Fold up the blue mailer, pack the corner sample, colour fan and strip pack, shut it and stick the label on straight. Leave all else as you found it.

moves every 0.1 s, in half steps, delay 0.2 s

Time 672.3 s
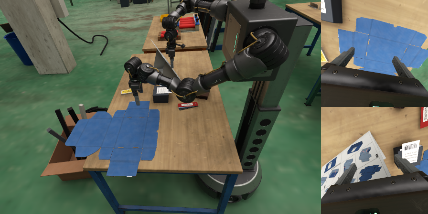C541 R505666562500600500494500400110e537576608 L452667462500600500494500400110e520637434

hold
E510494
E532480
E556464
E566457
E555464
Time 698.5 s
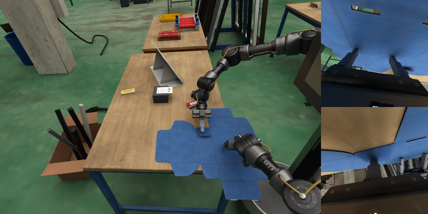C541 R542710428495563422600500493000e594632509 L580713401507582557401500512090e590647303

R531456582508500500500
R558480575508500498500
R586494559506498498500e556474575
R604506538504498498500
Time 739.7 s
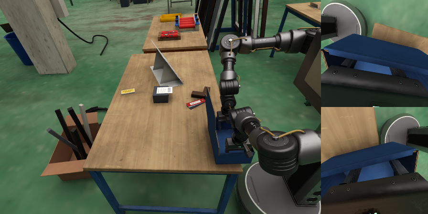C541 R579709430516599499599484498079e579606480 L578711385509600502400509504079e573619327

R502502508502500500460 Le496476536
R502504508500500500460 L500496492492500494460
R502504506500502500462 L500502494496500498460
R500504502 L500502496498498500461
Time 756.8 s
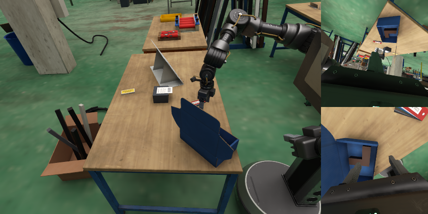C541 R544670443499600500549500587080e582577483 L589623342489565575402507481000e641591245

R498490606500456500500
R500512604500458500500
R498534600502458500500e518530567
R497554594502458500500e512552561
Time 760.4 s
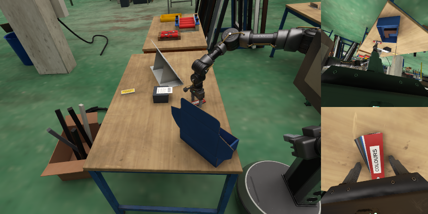C541 R543715498500600500456500590080e591609514 L589623342489565575402507481000e641591245

R500500500500500500460
R500500500500500500460
R502500500500500500490
R502500500500500500490
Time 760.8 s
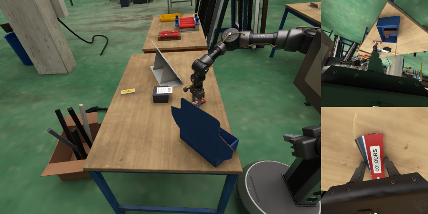C541 R543715498500600500456500590053e591609514 L589623342489565575402507481000e641591245

R500500500500500500490
R500500500
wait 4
R500486500
R500472496500502500500
R501460478500516500500
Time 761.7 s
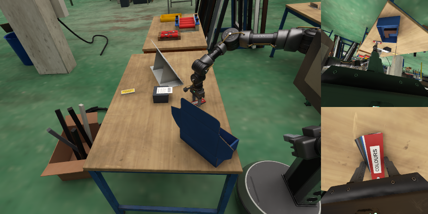C541 R543715498500600500456500590053e591609514 L589623342489565575402507481000e641591245

R505456456500530500500
R506454436500536500500
R508454425500538498500
R508454421500538498500
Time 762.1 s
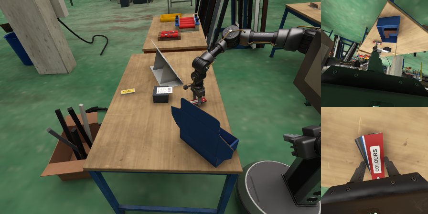C541 R544708494499600500465500594053e591605515 L589623342489565575402507481000e641591245

R507456419500538500500
R507454415500540500500
R509456415500540500500
R509458415500540500500
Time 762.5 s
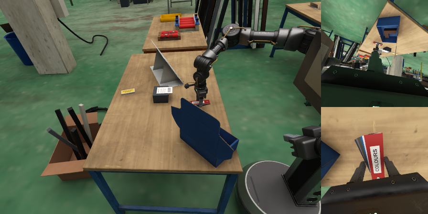C541 R545700479500600500491500600053e589602511 L589623342489565575402507481000e641591245

R507462417500538500500e479472451
R505468414500538498500e475468443
R505474416500538498500e478472439
R505482412500540500500e480478435
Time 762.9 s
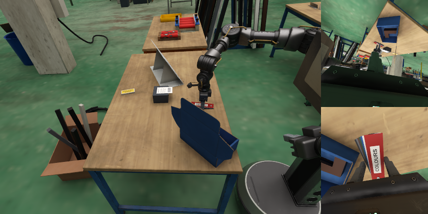C541 R547691462499600500518500598053e585599503 L589623342489565575402507481000e641591245

R503488414500540500500e482486433
R501490410500538500500e482496429
R501498412500538500500e484500427
R499506414500540500500e487500419
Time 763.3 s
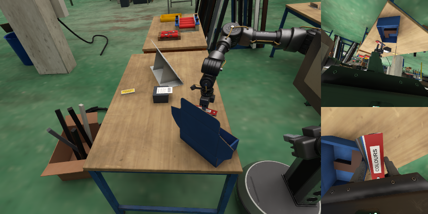C541 R547687445500600500544500590053e581594489 L589623342489565575402506481000e641592245

R497512420500540500500e490508426
R496518428500538500500e492520434
R495526442498536500500
R496542466500524500500
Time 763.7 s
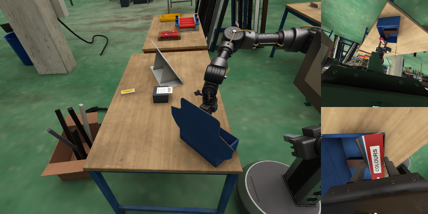C541 R547688430500600501564499577053e578595474 L589623342490565575402507481000e641591245

R499552488
R500558500
R500556502
R500546500
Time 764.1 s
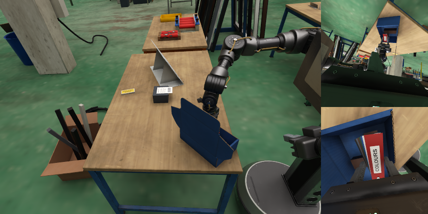C541 R547696420501600501578499563053e578602465 L589623342489565575402506481000e641591245

R502534500
R500518500
hold
hold
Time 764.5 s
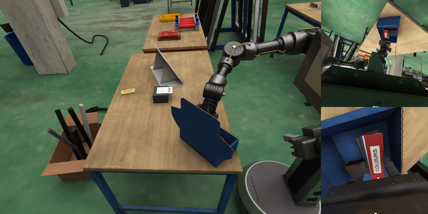C541 R547705420501600501578499563053e578608463 L589623342489565575402507481000e641591245

hold
R500500502500500500512
hold
hold
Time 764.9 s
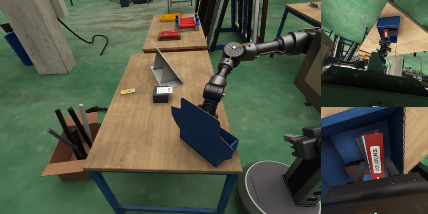C541 R546706420500600500578500563053e578609463 L589623342489565575402507481000e641591245

hold
R502496500
R500480500
R500460500
R500438500
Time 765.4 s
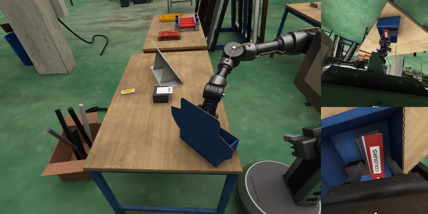C541 R547706420500600500578500563065e578609464 L589623342489565575402507481000e641591245

R504426504500500500515
R517422523500498502500
R535426546500496504500e504430572
R547428557500496504500e510420576
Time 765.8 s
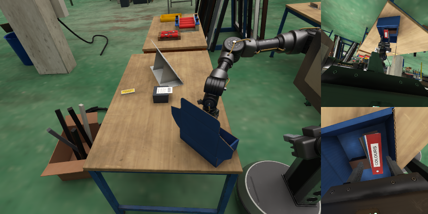C541 R547695420500600500578500563065e578602466 L589623342489565575402507481000e641591245

R551426557e516422571
R555424549502498502500e522422561
R555420543502496502500e527414553
R556420537e528420542
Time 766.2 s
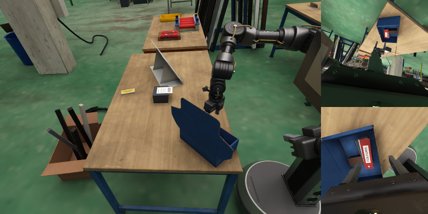C541 R555681430497600500576502564080e580588480 L589623342490565575402507481000e641591245

R556420535502498500500e530428538
R556416529504498500500e536416526
R554412525e541410520
R551408519504500500500e543416518
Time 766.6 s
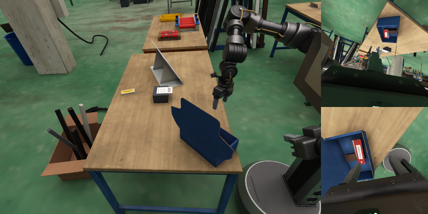C541 R565665437495600501575503566080e585572490 L589623342489565575402507481000e641591245

R547414515504500500500e541430518
R531444510
hold
R500498500
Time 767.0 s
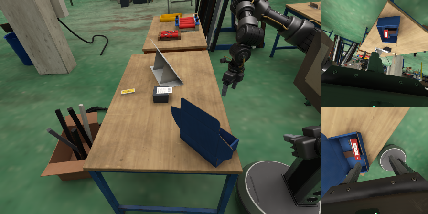C541 R576647441494600504575502566080e594556494 L589623342489565575402507481000e641591245

hold
hold
hold
hold
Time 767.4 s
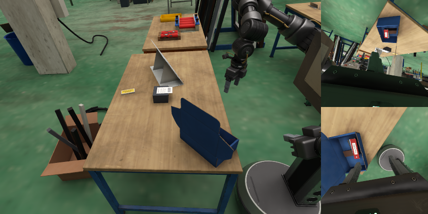C541 R577645442495600504575501566080e595553495 L589623342489565575402507481000e641591245

R502498500
hold
hold
hold
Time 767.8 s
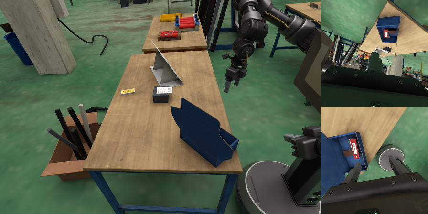C541 R577644442495600504575501566080e595553495 L589623342489565575402506481000e641591245

hold
B500500495
B501500486
B502500475
R500502504 L498500504 B502500465
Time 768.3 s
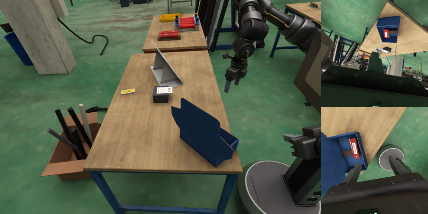C541 R577644442495600504575501566080e595553495 L589623342490565575402506481000e641591245

B502500455
B503500447
B504500439
R501500504 B504500434
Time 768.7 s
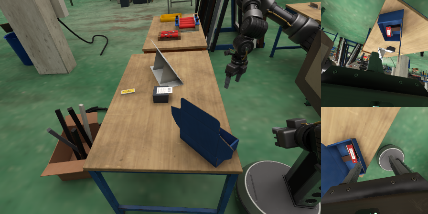C541 R581644453495600505581501559080e604553503 L582623352497565576401507490000e625591251

L499500502 B504500428
B504500422
L501498504 B504500420
B505500418
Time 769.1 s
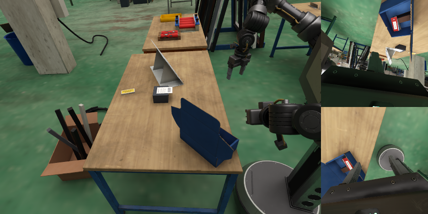C541 R592644473496600506591501542080e624553518 L573623373512565575401507510000e595591266

B505500418
L500500500500502500500 B505500417
B504500420
B504500424
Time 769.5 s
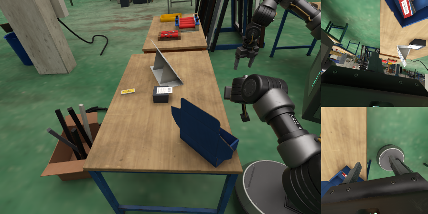C541 R610644494498600506598501519080e652553530 L568623402529565570406507533000e564591292

R502498499 B504500429
B504500435
L500500497 B504500442
B503500450
